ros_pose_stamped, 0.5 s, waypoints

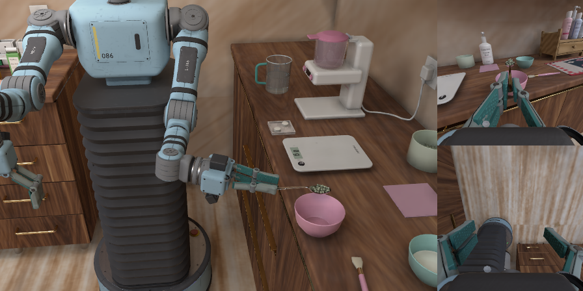R 553 -212 83, 0 0 -100, 0 -100 0, 120. L 563 354 99, 30 95 -10, 95 -31 -5, 8. Camera 1243 185 640, -84 7 -53, 9 100 -1
right_pose: {position: {x: 0.5527, y: -0.2120, z: 0.0829}, orientation: {x: 1.000, y: 0.000, z: 0.000, w: 0.000}}
right_gripper: {position: 0.1199}
left_pose: {position: {x: 0.5626, y: 0.3540, z: 0.0989}, orientation: {x: -0.608, y: -0.423, z: -0.531, w: 0.411}}
left_gripper: {position: 0.0080}

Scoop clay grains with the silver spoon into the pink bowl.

right_pose: {position: {x: 0.5526, y: -0.2118, z: 0.0830}, orientation: {x: 1.000, y: 0.000, z: 0.000, w: 0.000}}
left_pose: {position: {x: 0.5642, y: 0.3519, z: 0.0977}, orientation: {x: -0.610, y: -0.422, z: -0.531, w: 0.409}}
left_gripper: {position: 0.0000}
